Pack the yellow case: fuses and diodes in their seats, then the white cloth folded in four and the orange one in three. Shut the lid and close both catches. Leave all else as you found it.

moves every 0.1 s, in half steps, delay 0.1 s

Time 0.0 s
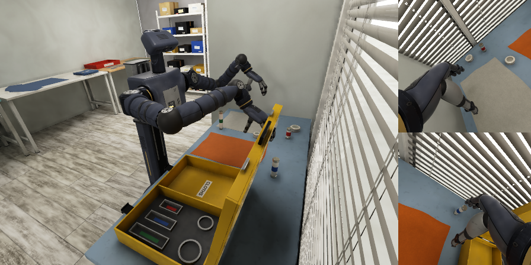C529 R557614439500600500584500446096t515488623i521606624m504606625r487607622l472604602e469578407 L582608558500600500416500554096t515512623i521394624m504394625r487393622l472396602e529611622

hold
Lm500502500
Li498500500m500519499r500511501l500502501
Li496500500m500544485r500542494l502524507
Li495500500m502554462r502563467l506554496
Lm502539457r503549448l507560468
Li498500500m502516470l505537455
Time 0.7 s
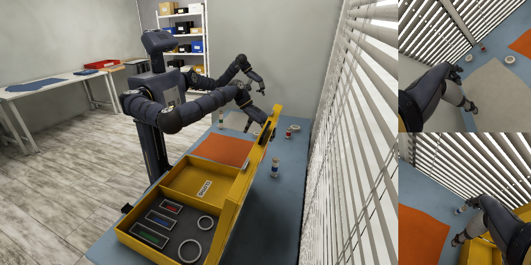C529 R557614439500600500584500446096t515488623i521606624m504606625r487607622l472604602e469578407 L582608558500600500416500554076t515512623i517395624m505448598r489451601l476439605e529611622

Ll501510466
Lm500501494
Lm500500496r500500498l500498495
Rm500498500 Lr500499496l501499497
Ri498500500m500481499r500489501l500498501
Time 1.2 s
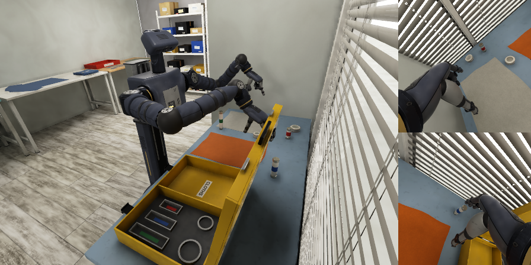C529 R557614439500600500584500446096t515488623i521606624m504606625r487607622l472604602e469578407 L582608558500600500416500554072t515512623i515394624m506456575r490460569l478461561e529611622

Ri496500500m500456485r500458494l502476507 Lr500500498l500500499
Ri495500500m502446462r502437467l506446496 Lr500500499
Rm502461457r503451448l507440468
Ri498500500m502484470r502479458l505463455
Rl501490466
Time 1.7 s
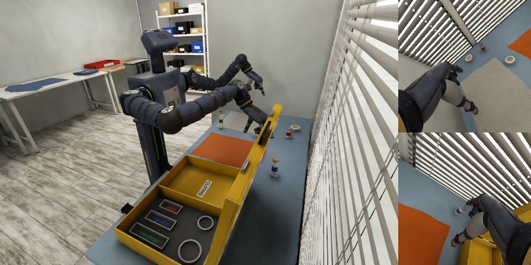C529 R557614439500600500584500446072t515488623i516604624m506545584r490540580l478540585e469578407 L582608558500600500416500554072t515512623i515394624m506456575r490460566l479461560e529611622

Rm500499494
Rm500500496r500500498l500502495
R500496500m500500497r500500498l500501497 L500496500
R500486500r500500498l501500498e500486500 L500486500e500486500
R500472500r500500498e500470500 L500472500e500472500
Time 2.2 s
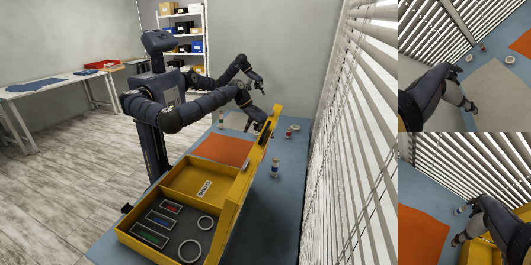C529 R557614439500600500584500446072t515488623i515606624m506544575r490539569l478539561e469578407 L582607558500600500416500554072t515512623i515394624m506456575r490460566l479461560e529611622

R498458501r500500498e500460500 L498458501e500460500
R498448501e500454500 L498448501e503450501
R500448500r500501499e500454500 L500448500e503450501
R500454500e500456500 L500454500e502454499
R500458500e500458500 L499458498e500458500
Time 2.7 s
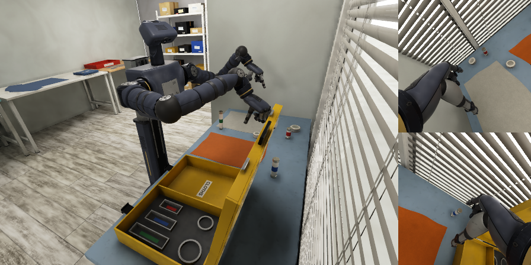C529 R557602439500600500584500446072t515488623i515606624m506544574r490540567l479539560e469568407 L582595558500600500416500554072t515512623i515394624m506456575r490460566l479461560e530600623

R500458500e500458500 L500458500e500458500
R499458498e500458500 L500458500e500460500
R499460498e500460500 L500460500e500460500
R500462500e500460500 L499462498e500462500
R500462500e500462500 L500462500e500462500
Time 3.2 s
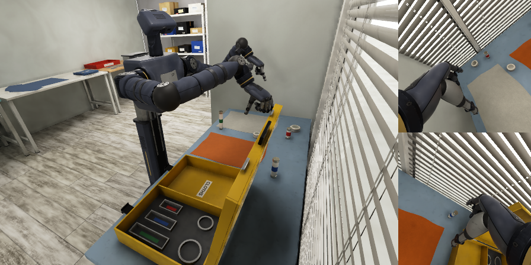C529 R557591439500600500584500446072t515488623i515606624m506544574r490540567l479539560e469556407 L582584558500600500416500554072t515512623i515394624m506456575r490460566l479461560e530589623

R500462500e500462500 L500462500e500462500
R498462501e500462500 L500462500e500462500
R498466501e499464498 L498466501e497466499
R499476498e499470498 L498474501e495474498
R500490500
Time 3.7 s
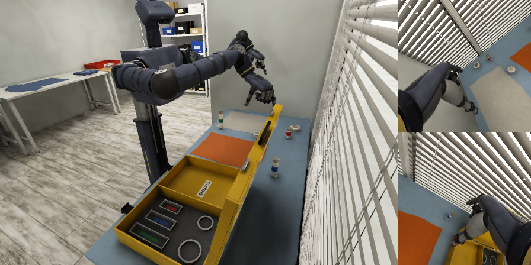C529 R557581439500600500584500446072t515488623i515606624m506544574r490540567l479539560e469546407 L582575558500600500416500554072t515512623i515394624m506456575r490460566l479461560e530579623

hold
hold
hold
L500498500
Rt500504501i500496501
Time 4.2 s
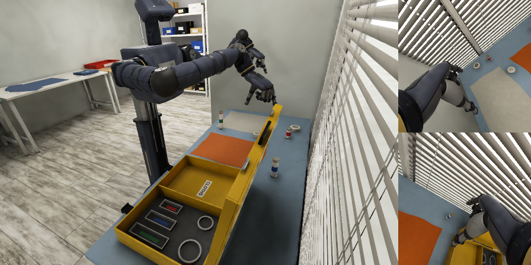C529 R557581439500600500584500446072t515488623i515606624m506544574r490540567l479539560e469544407 L582574558500600500416500554072t515512623i515394624m506456575r490460566l479461560e529578622

R500500500499504498500t500512501i500489501
R500504500500508496500i500488501
R501508502502514493500t500513500i500487500
R500512504502522488500t500512500i500487500
R501514508502528484500t500513500i500487500
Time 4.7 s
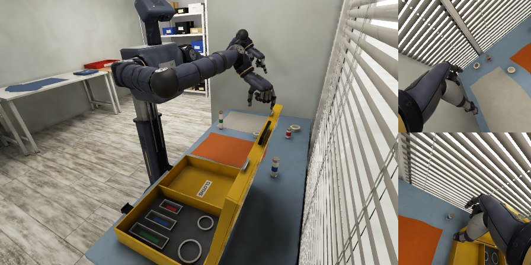C529 R557582439504600500579497439048t515503624i515589625m506544574r490540567l479539560e469545407 L582574558500600500416500554072t515512623i515394624m506456575r490460566l479461560e529578622

R501518508502530482500t500505500i500496500
R501522508502532482500t501515499i501486499m500500498r500500498l500501498
R501524508502532482500t500503500i500497500m500499500r500500499l500501500
R501526508501532480500t499502500m500500501
R501528508501532480500t499498500m500500501r500500501l500500501
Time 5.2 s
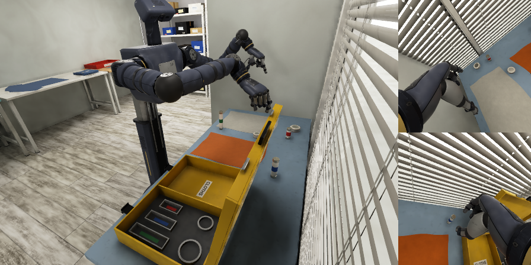C529 R558587441520598499558487419027t516517624i516575625m506543574r490540565l479540559e472549409 L582574558500600500416500554072t515512623i515394624m506456575r490460566l479461560e529578622

R501530508500530478500e514516514
R501530508500530478500e517502517
R500532506500530478500e517498517
R500534506500530478500e518502519
R502538506499528477500e519506521
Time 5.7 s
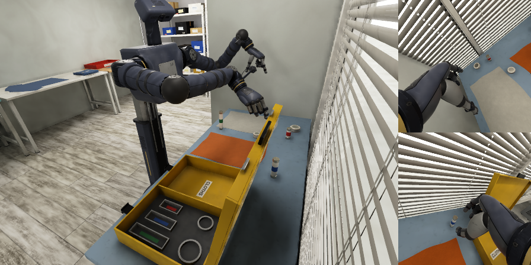C529 R559595443538592491529479407029t515516624i515577625m506544574r490540566l479539560e476553413 L582574558500600500416500554072t515512623i515394624m506456575r490460566l479461560e529577622

R501538504501528476500e520506522
R501542502501528476500e520508524
R500542500501528476500e521508526
R502544499503526475500e518514525
R502544495502526473500e516516524
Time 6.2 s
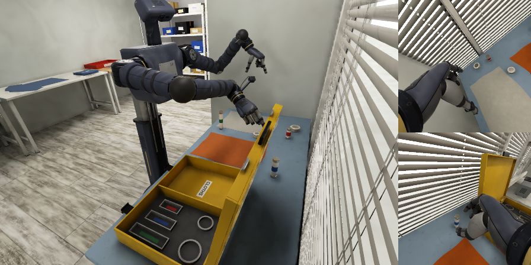C529 R560606443554582480500476403029t515516624i515577625m506544574r490540566l479539560e481555420 L582574558500600500416500554072t515512623i515394624m506456575r490460566l479461560e529578622

R501546491502526473500e517520528
R501548491504524473500e518520529
R501550487504524473500e515524528
R502550482506524472500e512526525
R503550480506522472500e509526522
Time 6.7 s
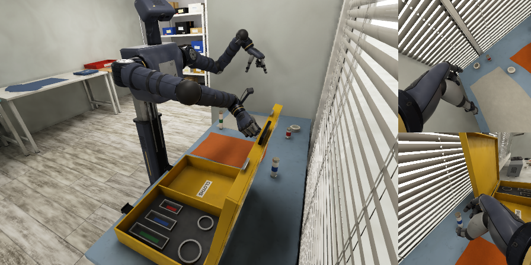C529 R561618440567567469472483405029t515516624i515577625m506544574r490540566l479539560e485560427 L582574558500600500416500554072t515512623i515394624m506456575r490460566l479461560e529577622

R503550475506522472500e506526521
R503546475507520474500e503532518
R502540478506516476500
R500530483504510483500
R500518489503506490500
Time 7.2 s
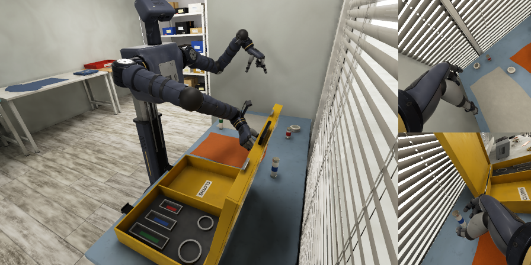C529 R562630433575552459454498411029t515516624i515577625m506544574r490540566l479539560e487568432 L582574558500600500416500554072t515512623i515394624m506456575r490460566l479461560e529578622

R500506494
hold
hold
R501506497
R503512490
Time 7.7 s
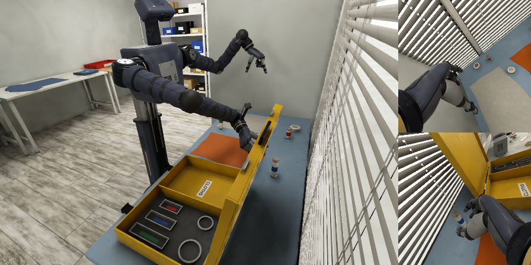C529 R563631432576550459452500412029t515516624i515577625m506544574r490540566l479539560e486570432 L582574558500600500416500554072t515512623i515394624m506456575r490460566l479461560e529577622

R506524483
R509534475
R512546470
R513548467e492536512
R515542468502500499500e487542511
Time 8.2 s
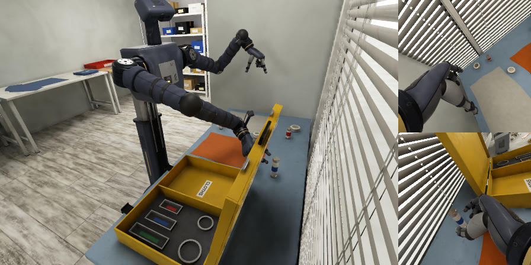C529 R565640426576550458452499412029t515516624i515577625m506544574r490540566l479539560e485575434 L582574558500600500416500554072t515512623i515394624m506456575r490460566l479461560e529577622

R518532474e488540513
R518520480e493530516
R518512486t500504500i499496500e498520516
R513506490t500505500
R509502494t500505500i500495500
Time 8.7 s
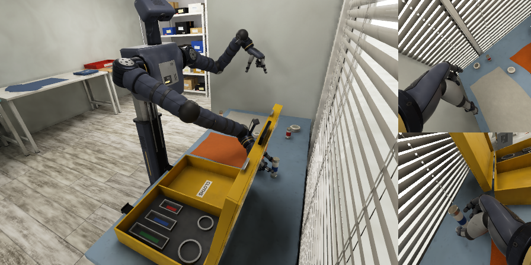C529 R570647420576550459452500412026t515518624i515575625m506543574r490540566l479539560e483583438 L582574558500600500416500554072t515512623i515394624m506456575r490460566l479461560e529577622

Rt500504500i500495500
Rt500503500i500495500
Rt500503500i500495500
Rt500503500i500495500
Rt500503500i500495500
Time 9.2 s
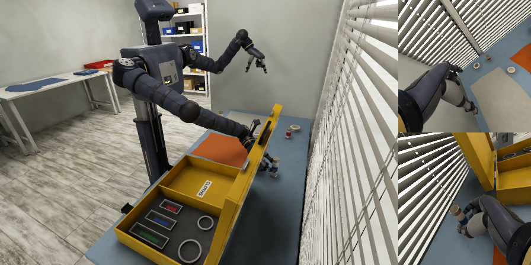C529 R571647420576550459452500412017t515524624i515569625m506543574r490540566l479539560e484584439 L582574558500600500416500554072t515512623i515394624m506456575r490460566l479461560e529577622

Rt500504500i500495500
Ri500495500
Rt500499500i500498500
Rt500505499i501493498m500500499r500500499l500500499
Rt501512497i502488496m500500497r500500497l500500497
R500498500t501516496i502485495l501500497
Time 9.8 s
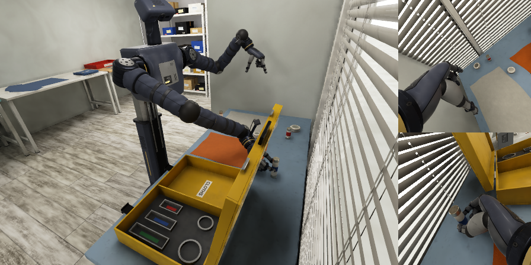C529 R571647420576550459452500412013t515526624i515564626m506543574r490540566l478539560e484584439 L582574558500600500416500554072t515512623i515394624m506456575r490460566l479461560e529577622

R500492500m500500497r500500497
R497482499t502517496m500500497r500500497l501501498
R488468503501500502500m500500497l501500498
R473454508502502506500m500500497r500500497l500500498e498454458
R449444513506502510500e497438443
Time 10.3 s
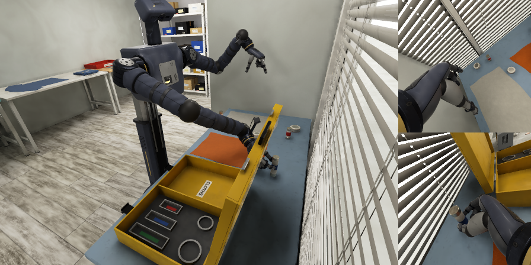C529 R570643420576551459452500412011t515527624i515563625m506544569r490540561l479540555e483582436 L582574558500600500416500554072t515512623i515394624m506456575r490460566l479461560e529577622

R430442514508504516500i502486496m500500497r500501497l500500498
R415444514511504522500
R409446510513504523500m500500497r500501498l500501498e471438436
R405448499514504525500e473418442
R402454487515504528500e467412444
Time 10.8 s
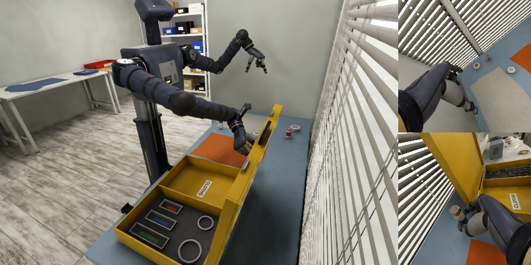C529 R551629424566565462450500413011t515528624i515564625m506544565r490541558l479540553e479566419 L582574558500600500416500554072t515512623i515394624m506456575r490460566l479461560e529578622

R403462472519504531500t502515496i503485495m500501498r499501499l500501499
R405470460520504533500
R409478450520504533500
R411486443521502532500r500502499
R416494434521502532500
